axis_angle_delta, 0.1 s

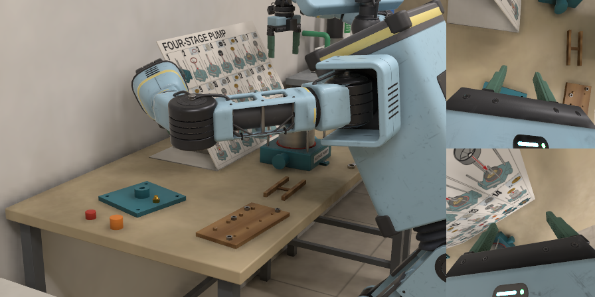R 554 -476 262, -1 0 -100, -35 -94 0, 101. L 517 187 137, -8 -51 -86, -99 15 0, 56. Base. Camera -400 1586 638, 48 -83 -30, -87 -50 0

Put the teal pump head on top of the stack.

right position: 0.0 0.0 0.0
left position: 2.5 5.7 -2.0; rotation: 0.40 0.19 -0.89 1.1
base: 0.0 0.0 0.0
